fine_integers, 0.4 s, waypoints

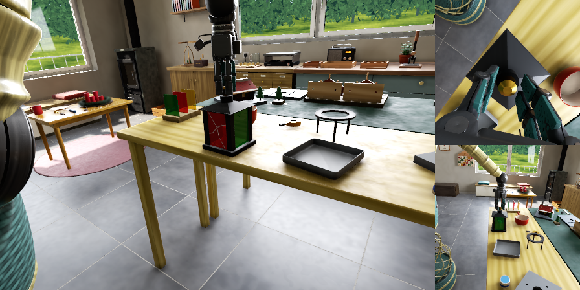R 692 -288 195, -1 0 -100, 99 15 -1, 41. Camera -37 -575 334, 84 38 -38, 38 -92 -7
69198,-28845,19502,-20423,-23780,53,4074

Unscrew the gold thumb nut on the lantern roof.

69013,-28928,19502,-28645,-12878,96,4076
